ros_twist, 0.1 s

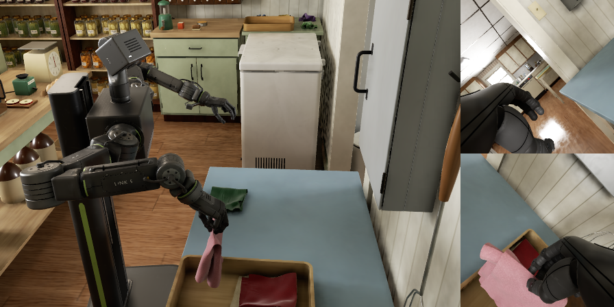R 335 -473 973, -4 0 -100, 100 -5 -4, 1, tips 13 34 102, 20 49 104, 5 48 104, -8 36 47, -18 35 43. L 406 318 927, 47 -16 -87, -82 28 -50, 34, tips 12 -16 104, 20 -62 106, 5 -63 105, -8 -34 55, -18 -33 50. Base. Camera 357 -1388 1675, 3 88 -47, 100 -5 -3

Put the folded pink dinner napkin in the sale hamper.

right_twist: {linear: {x: -0.027, y: -0.013, z: -0.054}, angular: {x: 0.00, y: 0.08, z: -0.15}}
right_gripper: {position: 0.000}
right_thumb: {thumb_x: 0.000, thumb_y: 0.000, thumb_z: 0.000}
right_index: {index_x: 0.000, index_y: 0.000, index_z: 0.000}
right_middle: {middle_x: 0.000, middle_y: 0.000, middle_z: 0.000}
right_ring: {ring_x: 0.000, ring_y: 0.000, ring_z: 0.000}
right_little: {little_x: 0.000, little_y: 0.000, little_z: 0.000}
left_twist: {linear: {x: 0.000, y: 0.000, z: 0.000}, angular: {x: 0.00, y: 0.00, z: 0.00}}
left_gripper: {position: 0.034}
left_thumb: {thumb_x: 0.000, thumb_y: 0.000, thumb_z: 0.000}
left_index: {index_x: 0.000, index_y: 0.000, index_z: 0.000}
left_middle: {middle_x: 0.000, middle_y: 0.000, middle_z: 0.000}
left_ring: {ring_x: 0.000, ring_y: 0.000, ring_z: 0.000}
left_little: {little_x: 0.000, little_y: 0.000, little_z: 0.000}
cmd_vel: {linear: {x: 0.000, y: 0.000}, angular: {z: 0.00}}
